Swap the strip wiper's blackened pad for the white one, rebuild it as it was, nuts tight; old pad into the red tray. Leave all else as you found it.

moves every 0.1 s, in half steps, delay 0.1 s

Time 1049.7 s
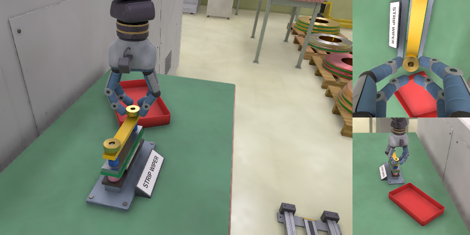C533 R483576380500600500402500481025t519480647i518520647m482512644r482487644e537458326

R483500492502380500500t500513495i500484494m500492496r500508497
R485500490502380500500
R486500487502380500500
R492500483500380500500t499511496i501486495m500499500r500501500
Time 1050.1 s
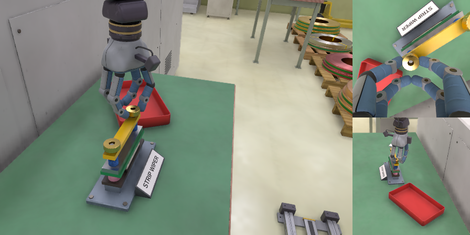C533 R480576378500600500448500415023t520480646i518519646m482506641r482493642e535458325

R492498483500380502500t499512496i501486495m500498500r500502499
R498500482500380500500t499510497i501488496m500501501r500499500
R500498482502384500500t499511497i501486496m500499500r500501500
R498500484502404500500i501486495
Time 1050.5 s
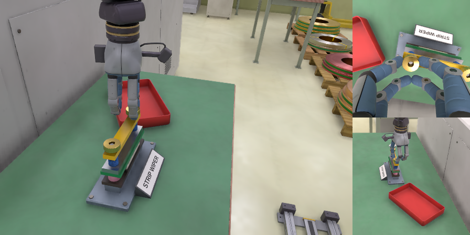C533 R479576375500600500528500404024t520480646i518520646m482507642r482492642e535457323

R503500490500428500500i501486495
R501500494500460502500i501488496m500500499r500501500
R502500498500484502500t499509497i501490497m500502501r500498501
Rt499508497i501491497m500504501r500496501
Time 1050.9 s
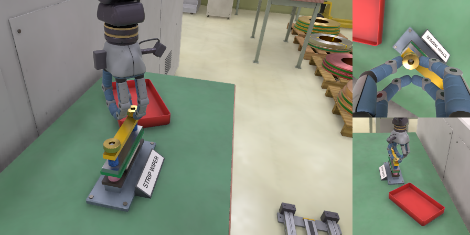C533 R480576373500600501558501418024t519480647i518520646m482507642r482492643e536457322

Rt499507498i502493498m500504502r500495502
Rt499505498i501495499r500497501
R500500500500506500500t500502500i500498500m500499500r500501500
R498500500500514500500t501500500i500499500m500498499r500503499
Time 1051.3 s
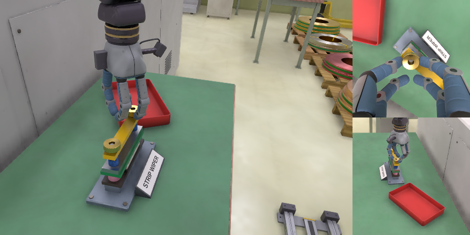C533 R480576373500600500557501418025t519479647i518520647m482511644r482489644e536457322

R498500502500528500500t501500500i500501500r500502499
R497500506498544500500t500500499m500500499
R497500512498574500500t500499500i500501500r500499500
R498502516498600498500t500498499i500503499m500503500r500497500
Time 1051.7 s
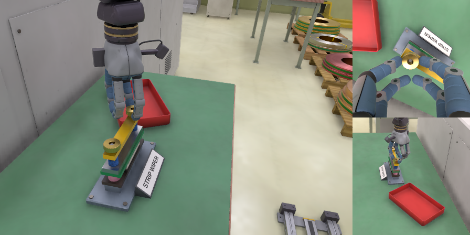C533 R479576375499600500528500404029t519477647i518522647m482509643r482491643e536457323

R500500516500612498500t500494500i500507500m500511502r500489502
R502500516500614500500t499493500i500507500m500515503r500485503
R506500515500616500500t499496500i500504500m500514503r500486503
R510502515498616500500t499499500m500510502r500490502
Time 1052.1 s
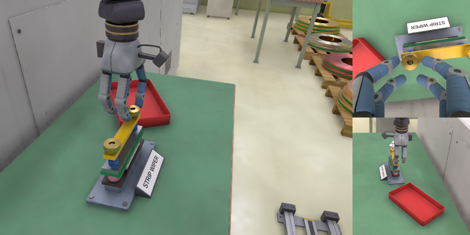C533 R479576378500600500451500413041t519471647i518528647m482522645r482478646e535458325

R514500513498616500500
R515500510498616500500t500501500m500503501
R515500506500616500500
R517500504500616498500r500499500
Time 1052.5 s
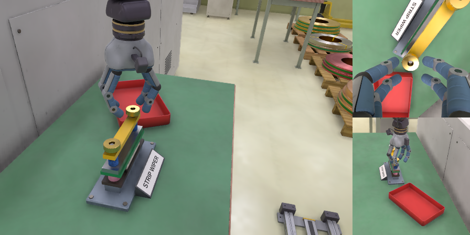C533 R482576380500600500403500476040t518472647i518528646m482527646r482473647e537458326

R518500500500616500500
R518502498498616500500
R517500492498616500500
R513500490498616500500
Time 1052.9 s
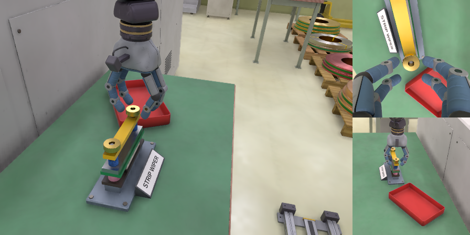C533 R486576379500600500416500554040t519472647i518528646m482528647r482472647e539457325

R511498487500616500500
R508500485500616500500
R506500483498616498500
R502500484498616500500
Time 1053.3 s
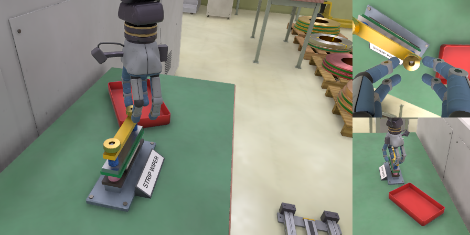C533 R488576377500600500481500598040t519472647i518528646m482528647r482472647e540455323

R498500482498616500500
R496500482500616500500
R492502485500616498500
R490500487500616500500
